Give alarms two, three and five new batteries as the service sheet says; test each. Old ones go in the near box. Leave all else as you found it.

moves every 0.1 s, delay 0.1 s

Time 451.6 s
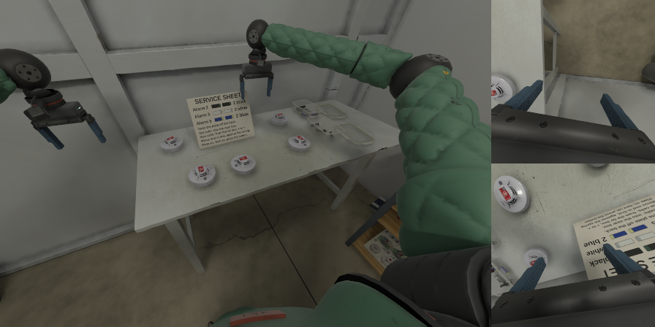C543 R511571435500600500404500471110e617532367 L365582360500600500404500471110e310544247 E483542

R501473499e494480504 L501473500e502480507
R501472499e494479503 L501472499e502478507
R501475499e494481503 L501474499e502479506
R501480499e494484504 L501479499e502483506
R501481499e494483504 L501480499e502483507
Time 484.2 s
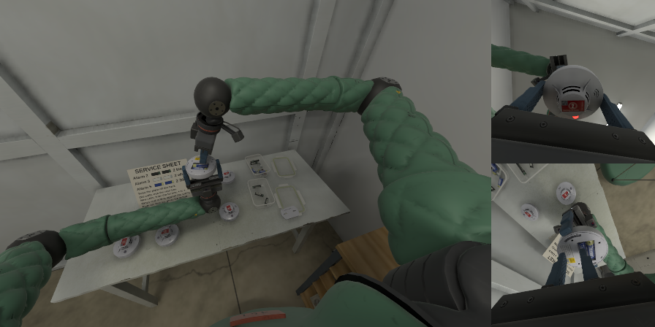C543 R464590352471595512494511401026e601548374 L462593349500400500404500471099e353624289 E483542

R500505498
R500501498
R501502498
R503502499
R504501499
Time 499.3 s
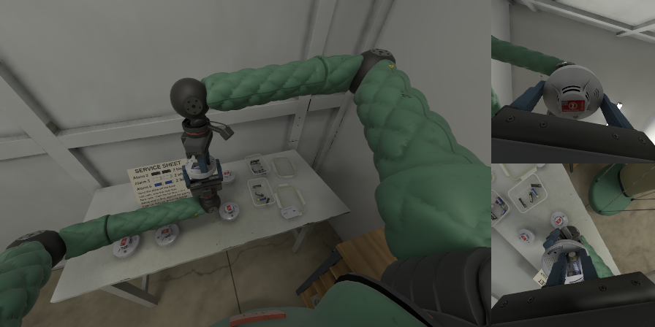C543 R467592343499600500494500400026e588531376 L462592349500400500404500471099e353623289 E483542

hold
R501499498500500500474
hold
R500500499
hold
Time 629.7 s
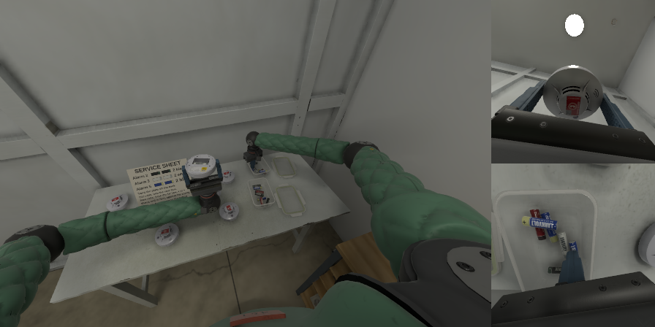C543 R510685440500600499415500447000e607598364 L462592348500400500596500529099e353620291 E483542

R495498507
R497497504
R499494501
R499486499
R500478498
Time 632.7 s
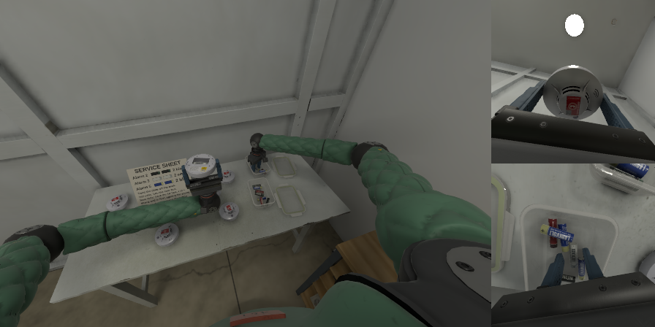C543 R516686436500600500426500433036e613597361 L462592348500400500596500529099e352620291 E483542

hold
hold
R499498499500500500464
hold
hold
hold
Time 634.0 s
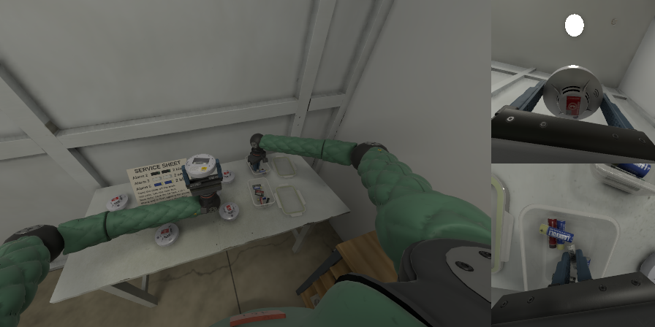C543 R516685436500600500426500433013e613597361 L462592348500400500596500529099e352620291 E483542

R499456498e500484505
R498444497500498500500e502478506
R497436496500495500500e503476506
R495434493500492501500e503478505
R493438489500490501500e500481505
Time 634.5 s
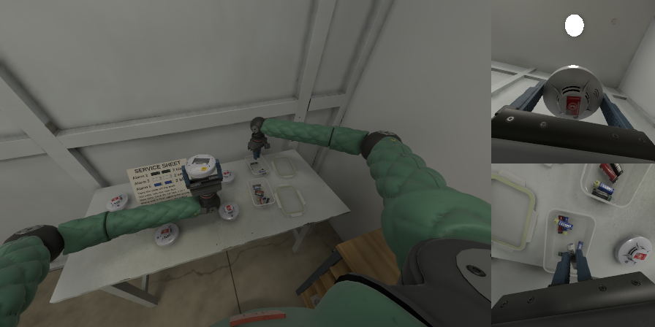C543 R515658435500600501429500429013e618587362 L462592348500400500596500529099e352620291 E483542

R490441485500490501500e499481505
R487443481500489501500e498481505
R484446477501489501500e497483505
R481449472501489501500
R479454468500490501500
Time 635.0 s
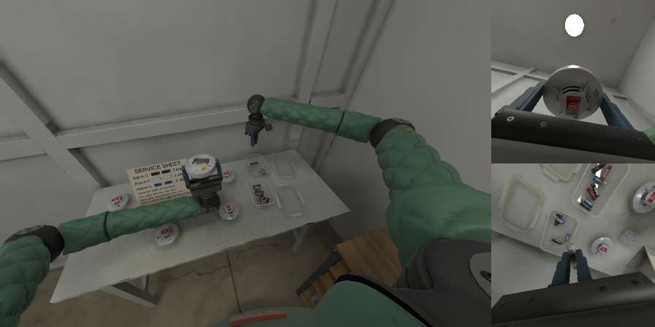C543 R509628426497600502444500417013e621575363 L462592348500400500596500529099e352620291 E483542

R476455465500489501500
R474460461500489501500
R471463457499490501500e486490509
R467465451499489502500e481489511
R465468448500489501500
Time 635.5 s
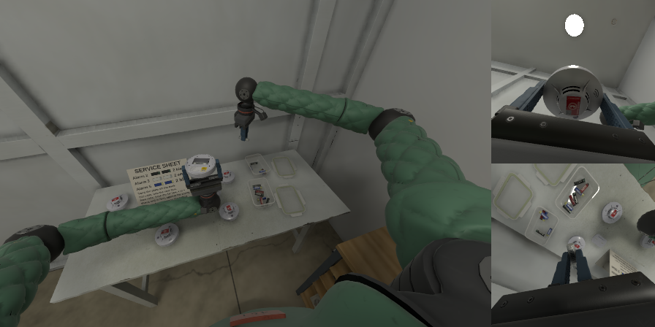C543 R496607406495600501462499408013e618568366 L462592348500400500596500529099e352620292 E483542

R464469446500489501500
R464470447499489502500
R464470445499489502500
R464470445500490501500e463491515
R464470446500491501500e460488515
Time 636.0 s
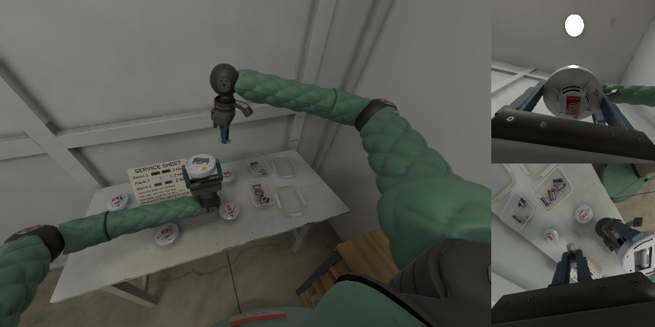C543 R477591378492600500482499402013e606563372 L462592349500400500596500529099e353620292 E483542

R464471447499492501500e458487514
R469477454499493501500
R475483462499495501500
R485498476
R495508491
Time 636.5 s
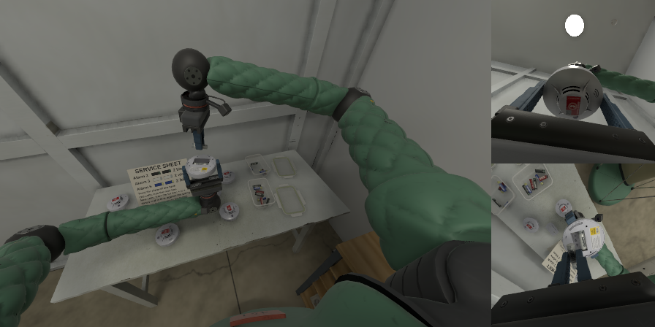C543 R462580355491600499494498400013e587556379 L462593349500400500596500529099e353620292 E483542

R501509498
hold
hold
hold
hold
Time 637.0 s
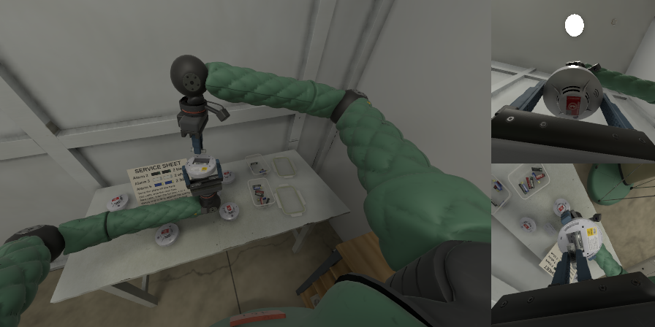C543 R461583354490600498494498400013e585558379 L462592349500400500596500529099e353620292 E483542

hold
hold
hold
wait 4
R500506499
R500512498501499501500
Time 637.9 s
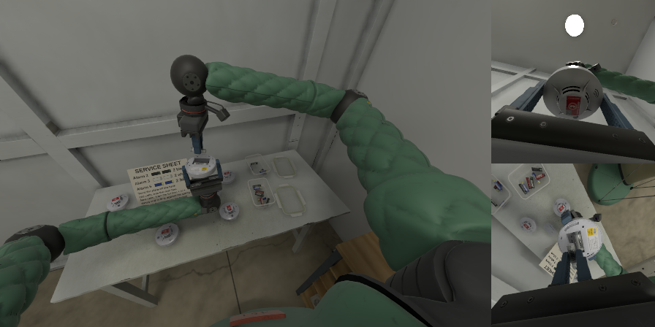C543 R461583354490600498494498400013e586558379 L462592349500400500596500529099e353620292 E483542

R500516498
R499516498
R499512498
R500507498
hold
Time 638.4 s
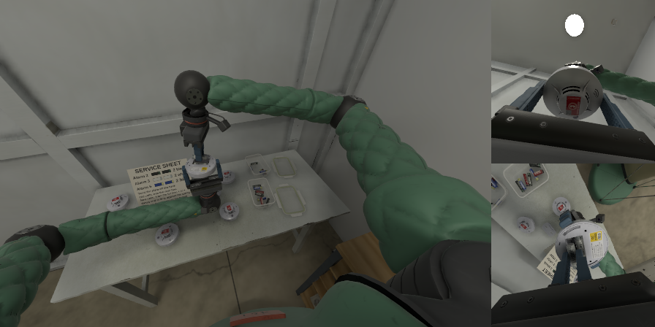C543 R461591354489599499495498400013e586563378 L462592349500400500596500529099e353620292 E483542

hold
hold
R500499499500500500513
hold
hold
hold
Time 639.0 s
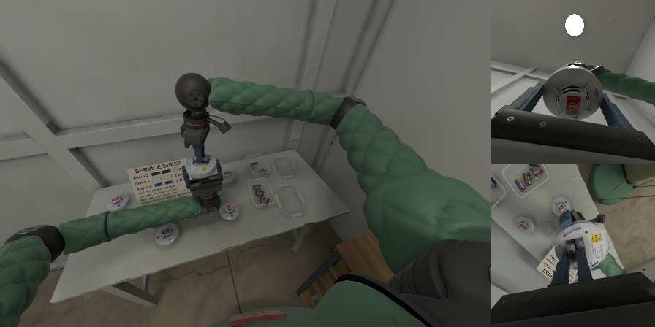C543 R461592354489599499495498400025e587563378 L462593349500400500596500529099e353620292 E483542

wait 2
R500495498500500499500
R499488497499500498500
R495486495497499493500e481488505
R490490492495499485500e464469508
R484494491494498478500e452453508
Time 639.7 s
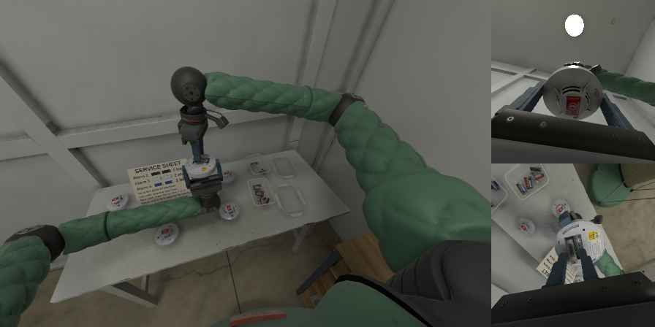C543 R460588353494600497495496400026e583559379 L462592349500400500596500529099e353620292 E483542

R481494489493498475500e443444504 Le502498500
R488499490494499481500e457458500
R498502495497500491500e482476498
R507503499499500498500e499488498
R510506499e505494499
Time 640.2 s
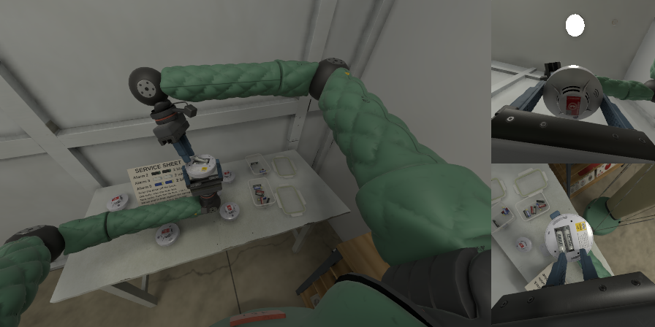C543 R455588349528595487495488401026e564536381 L462592349500400500596500529099e354620292 E483542

R508505499e504493499
R506505498e504493499
R506505498e504497499
R506503498
R506501498
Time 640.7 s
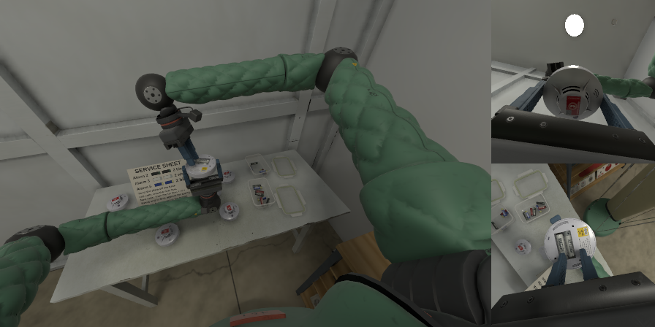C543 R458591349528595487495487401026e566530380 L462592349500400500596500529099e353620292 E483542

R507502499
R506499499
R504494498
R502491498
hold
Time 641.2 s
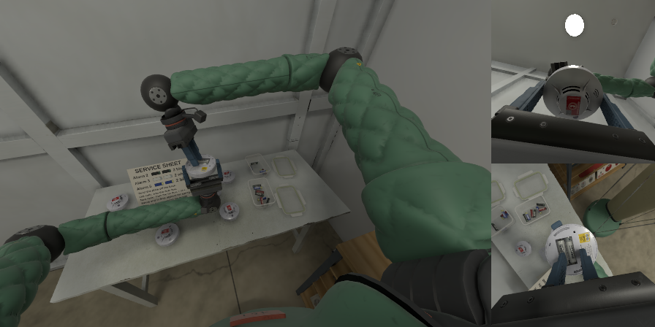C543 R460591349527595486495487401026e568530379 L462592348500400500596500529099e353620292 E483542

hold
hold
R501489499500500500540
R501481502501500500540
R499482515501499501540
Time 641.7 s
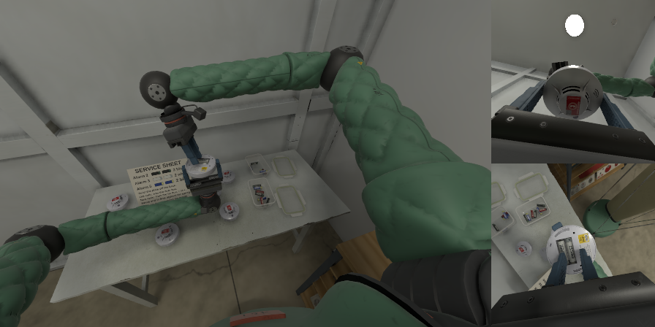C543 R460588349528595486495487401026e569529379 L462592349500400500596500529099e353620292 E483542

R497488530501498502538
R495500547501496503500e502507501
R494511557502495504500e502512502
R494520556502495505500e500518503
R494527550503495505500
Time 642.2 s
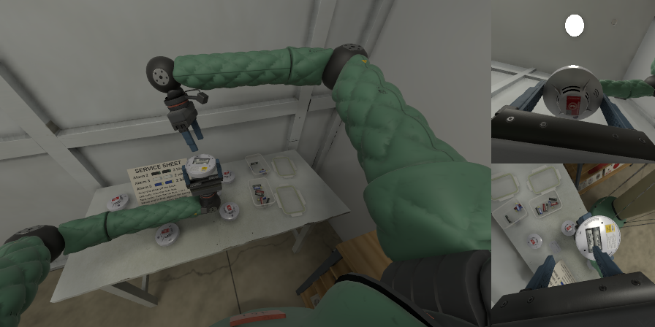C543 R458586368524596489500489401072e570529379 L462592349500400500596500529099e353620292 E483542

R495535539503494505500
R497542529503494505500
R497548521502495505500e500530503
R497554516502495505500e498533503
R498558510502494505500e500534502
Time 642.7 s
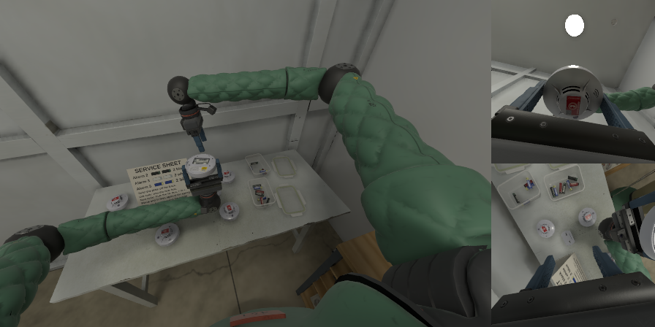C543 R455605388517598494511492401072e572541380 L462592348500400500596500529099e353620292 E483542

R499559505502494505500 Le502499501
R499564501502495505500
R498561500502495505500
R500567498502495505500 L501500498
R499562499502495505500
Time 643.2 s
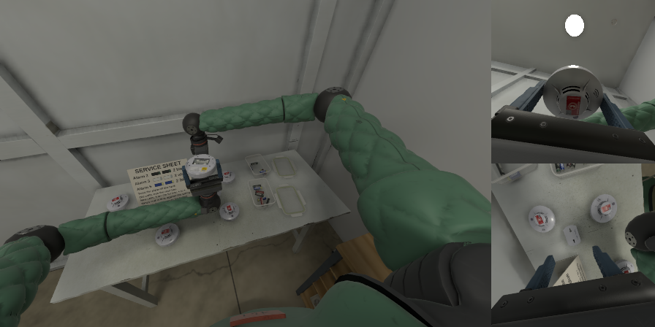C543 R454640392509600498521496402072e573559381 L462593348500400500596500529099e353620291 E483542

R500555499501495505500
R500546499501496504500e496528497
R500531499501497503500
R499517499501498502500
R500508499
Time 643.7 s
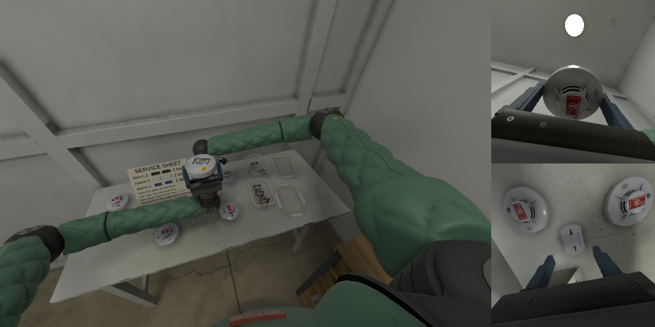C543 R454667392501600500529500404072e574574379 L462592348500400500596500529099e353620291 E483542

R500502499500500501500
hold
hold
hold
hold
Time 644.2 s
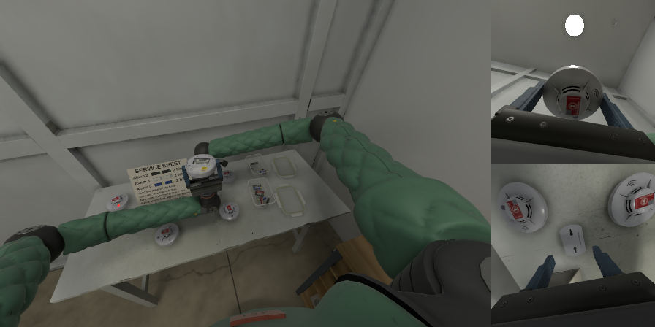C543 R454669392500600501530501405072e574576379 L462592348500400500596500529099e353620291 E483542

hold
R501507499
R501517499
R501527498
R500531498
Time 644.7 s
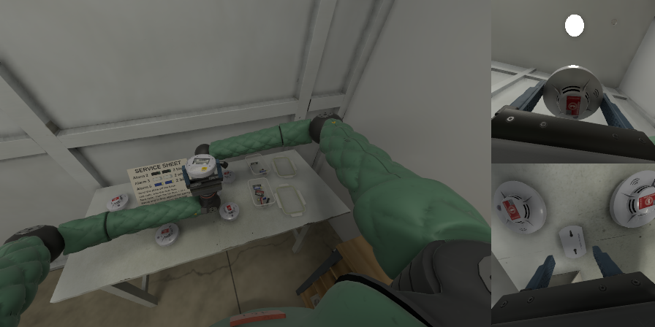C543 R454673392500600501530501404072e574578379 L462592348500400500596500529099e353620292 E483542

R500530499e490519497
R500525499500500500500e489514498
R500516499
R500508499
R501502499
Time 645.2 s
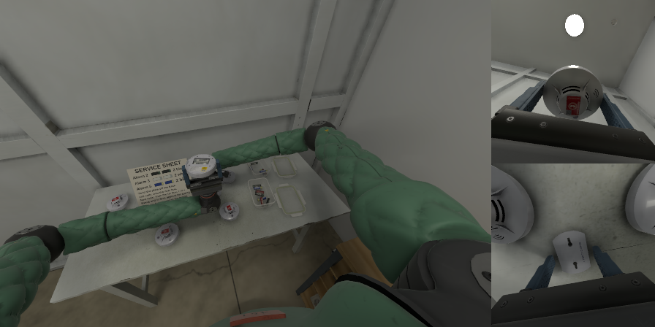C543 R454688392500600500530500405072e571585377 L462592348500400500596500529099e353620291 E483542

R501500499
hold
hold
R500498499500500500460
R500498499500500500460
R501499499500500500460
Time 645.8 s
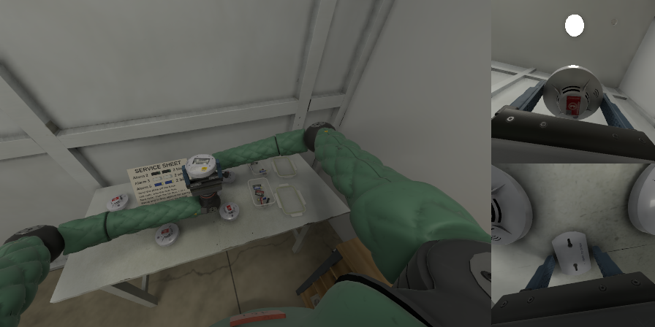C543 R454688392500600500530500405070e571586377 L462592348500400500596500529099e353620291 E483542

R501499499500500500460
R501499499500500500490
R500499499500500500490
R500499499500500500490
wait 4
R501490499
R501480499
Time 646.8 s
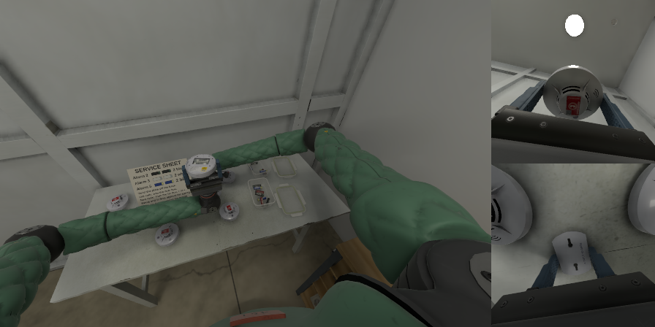C543 R454688392500600500530500405057e571586377 L462592348500400500596500529099e353620292 E483542

R500466499
R500455499500499500500e502480504
R500444498500498500500e503472505
R500437498500498500500e504472504
R500436497499498499500e504473503
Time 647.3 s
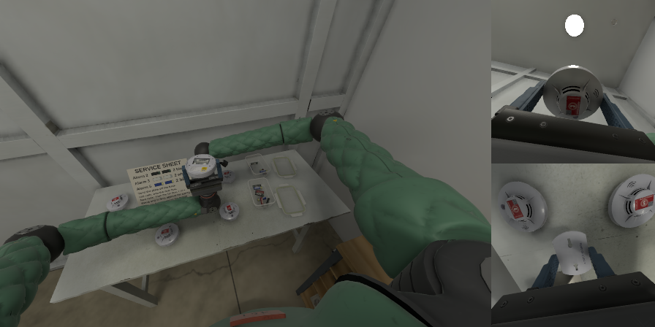C543 R454666391500600501531501405057e574576379 L462592348500400500596500529099e353620291 E483542

R500436497499498499500e503471503
R500436497499498500500e500470503
R501439496499498500500
R501438495
R501439494500498499500e499474501
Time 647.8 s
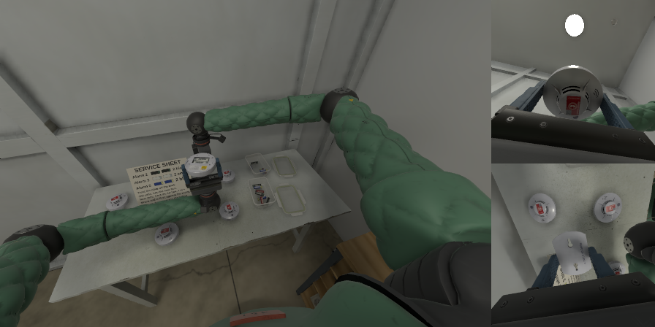C543 R454631390500600499535499406057e578557380 L462591348500400500596500529099e353620292 E483542

R500439492e499473500
R500442491499498500500e499473499
R501445490499498500500
R501443490499498500500
R501448487499498499500
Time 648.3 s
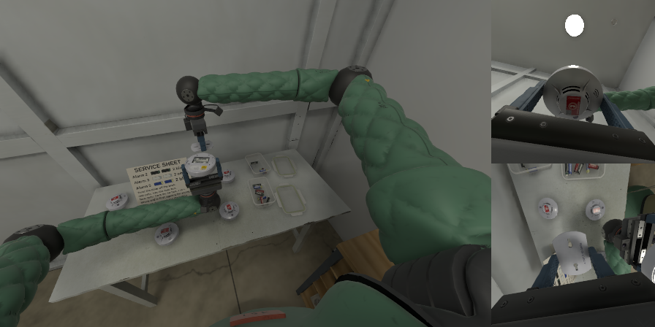C543 R454600386500600499538499408057e580542379 L462591348500400500596500529099e353620292 E483542

R501449484500498500500e495479499
R501454481500498500500e497478498
R502458477500498500500
R503471469499498500500
R503481461499498500500
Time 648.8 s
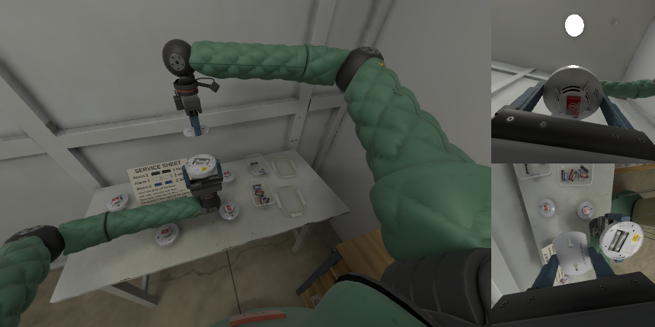C543 R455577376500600499542499409057e581530378 L462592348500400500596500529099e353620292 E483542

R505494449e497497500
R505504442500498499500e495499501
R505510446e494503502
R503513457499499500500e495508503
R502514475e496511503
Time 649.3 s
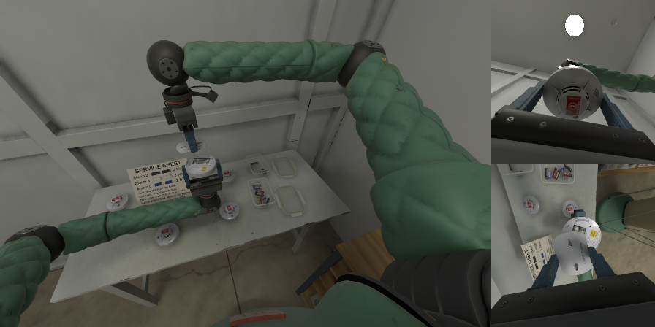C543 R457578351501600499544499410057e580527377 L462592348500400500596500529099e353620292 E483542

R501515491e498513503
R501509499e500510502
hold
hold
hold
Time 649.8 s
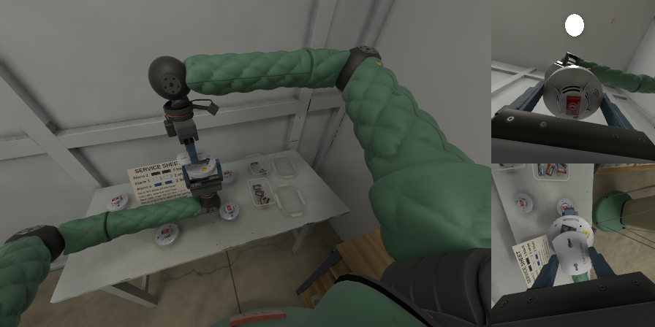C543 R458583347501600498544498410057e579530378 L462592348500400500596500529099e353620291 E483542

hold
hold
hold
hold
hold
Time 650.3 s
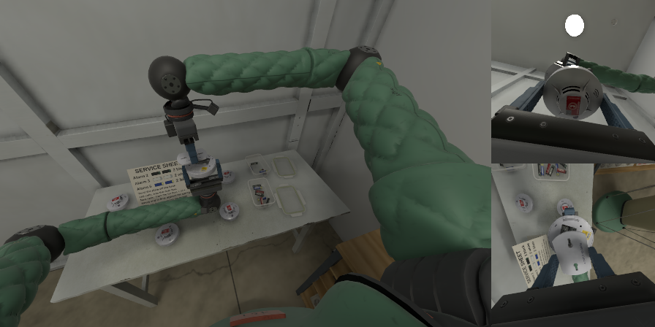C543 R458583347501600498544498410057e579529378 L462592349500400500596500529099e353620292 E483542

R506506501
R511514504500501499500
R511516504
R508515503
R504511501
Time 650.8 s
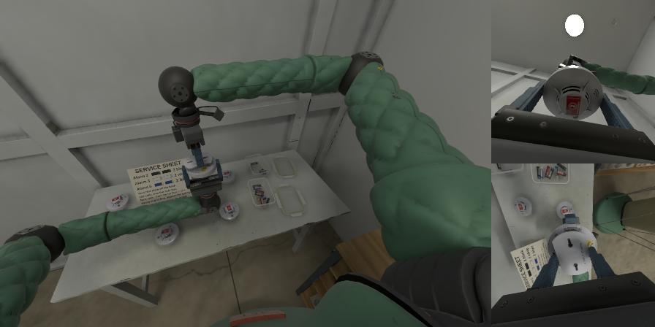C543 R461589349501600498544497410057e582533378 L462592349500400500596500529099e353620292 E483542

R501508499500501500500
R500503498500504500500
R500501498500508500500
R500500498500513499500e497498500
R500500499500517499500
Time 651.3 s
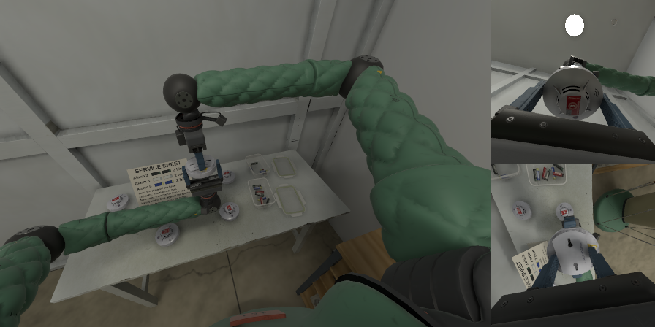C543 R462592349501600497536497407057e584535378 L462593348500400500596500529099e353620292 E483542

R500500499500519500500
R500500499500519500500
R500500498501518499500
R500500498501517499500
R500500499500515500500
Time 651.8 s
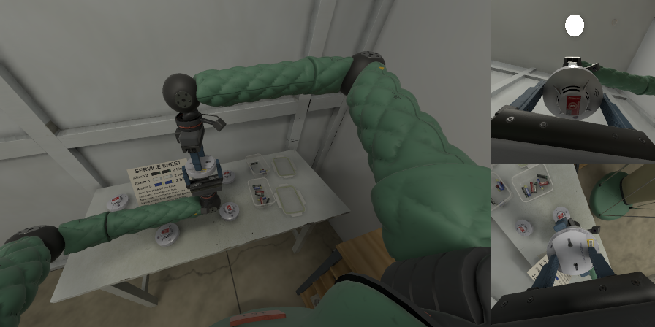C543 R462592349502600498504498400057e583533378 L462592348500400500596500529099e353620292 E483542

R500500499500511500500
hold
R500499499
R500497499500500500500
R500495499500499500500
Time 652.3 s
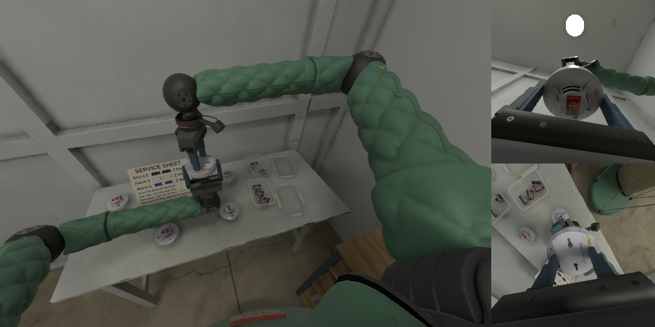C543 R462591349502600497493498400057e583532378 L462592349500400500596500528099e353620292 E483542

R500496498500499500500
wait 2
R500497499
R500497499500500500515
R500499499
R500500499
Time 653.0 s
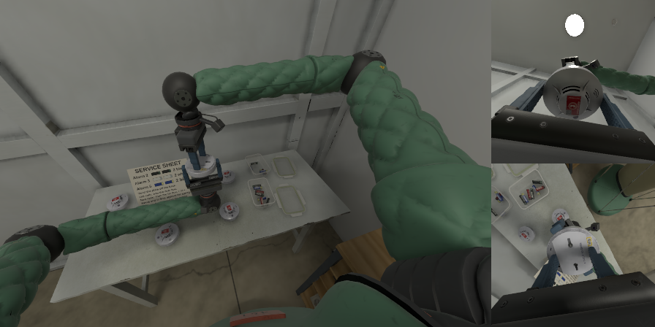C543 R462591349502600497494498400063e583532378 L462592349500400500596500529099e353620292 E483542

R500499498
R500495498
R500489498e499494499
R500482498
R501474498501500501500
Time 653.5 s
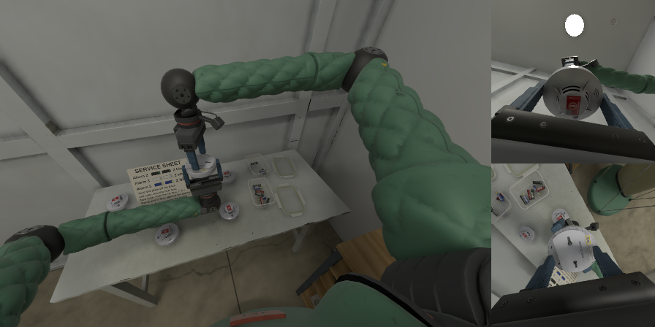C543 R462588349502600497494497400072e583530377 L462592348500400500596500529099e353620292 E483542

R501467498502500501500 L499498499499500500500
R501469498502500501500 L492498503495499498500
R500477497 L484497507490498496500
R500487498 L477497510486498494500e489502485
L471499513483498493500e486500482
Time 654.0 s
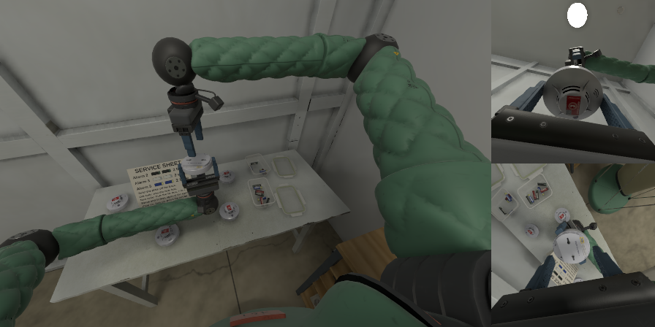C543 R462575348500600500494500400072e584523376 L457591351496401510595499531099e351621289 E483542

L465503516479497492500e483501476
L459508518475496491500e480502471
L455514518471496490500e478501467
L454520517469497489500e477498465
L455526515469497489500e478495466
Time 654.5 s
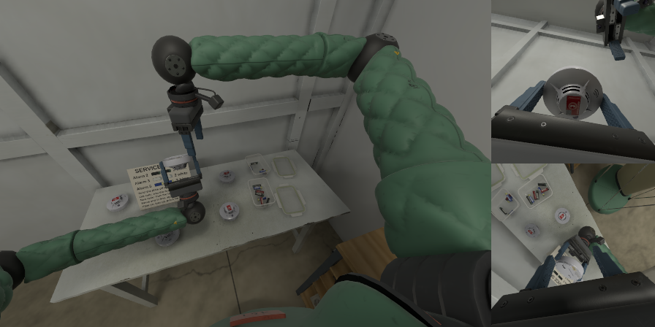C543 R462574348500600499494499400072e585523375 L436597361479417551593500537099e341621275 E483542

L455533513468497490500e478493466
L458537510468497491500e478491467
L460541506468498491500e479488468
L462544502469498491500e480485470
L463547499468499491500e481482471
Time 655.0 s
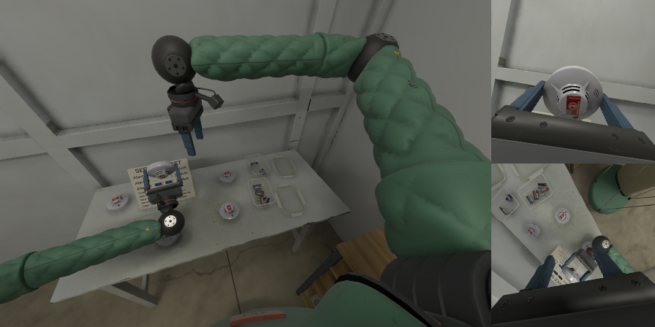C543 R462574349500600500494500400072e585523376 L413617367465464586592506540099e328616256 E483542

L466548495467499492500e481480472
L468549490468500492500e482477474
L471548486468501491500
L472547482468501491500
L474545478468502491500
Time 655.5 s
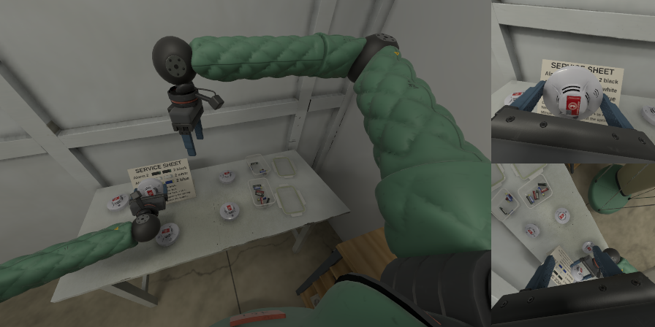C543 R462575349500600500494500400072e585523376 L395644363464524590593514534099e318605240 E483542

L476542474468502492500
L477539470467503491500
L479535467468503490500
L481530463468503490500
L482524461468504490500
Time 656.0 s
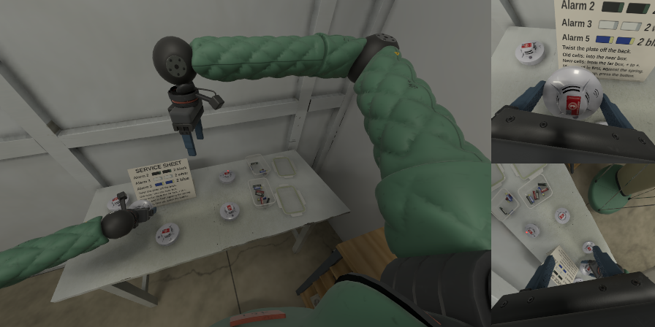C543 R462575349500600500494500400072e585523376 L382666348476575562597514520099e311591228 E483542

L483517459469505489500
L484512457469505489500
L487509461473504490500
L490510468477503492500e498492502
L493518478484502495500
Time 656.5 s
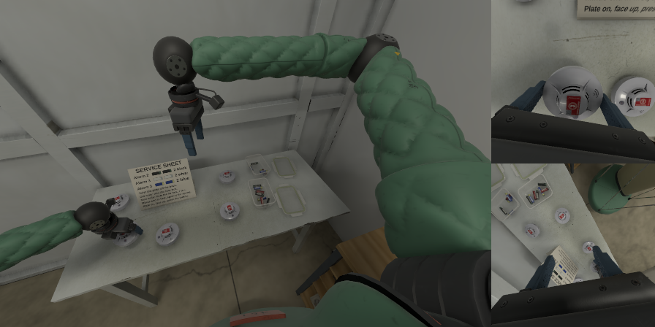C543 R463575349500600500494500400072e586523376 L373675327497599515600502507099e308580220 E483542

L496524488491502497500
L499525494
L501518498
L501512499
L501508499
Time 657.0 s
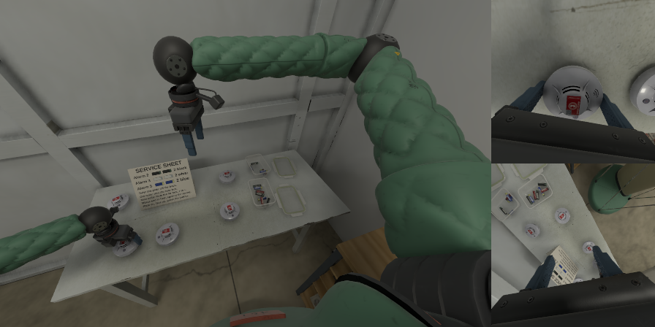C543 R463575349500600499494500400072e586523376 L372687322501600503600499505099e309582222 E483542

L501503499
hold
R501499499
hold
L501500500500500500511
hold
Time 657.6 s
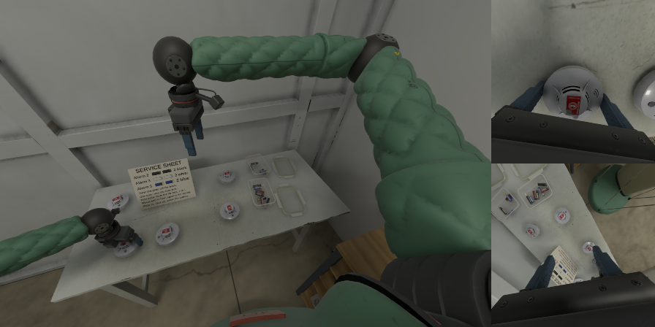C543 R462575349500600500494500400072e585523376 L372688322501600503600499505099e309583223 E483542

hold
hold
hold
L501496499500499500500
L501494499500498500500
L501489499500494500500
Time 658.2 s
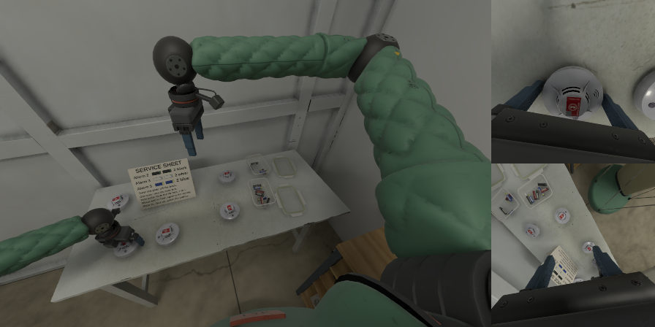C543 R463575349500600500494500400072e586523376 L372689322501600503600499505110e309583223 E483542

L501484499499489500500
L501480499499485500500
L501480499499484500500
L499481495498484500500
L496483490498486500500
